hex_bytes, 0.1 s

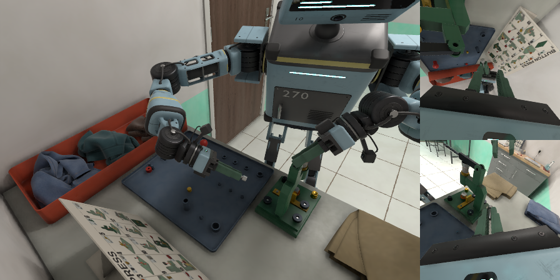R 51 496 440, 88 40 -25, -1 -51 -86, 7. L 199 418 412, -78 62 -10, -30 -51 -81, 30. Base. Camera 701, -3 64 77, 100 5 0

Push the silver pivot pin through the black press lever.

8B88648D174F8DB832FFF800800800800800800BAC800800800
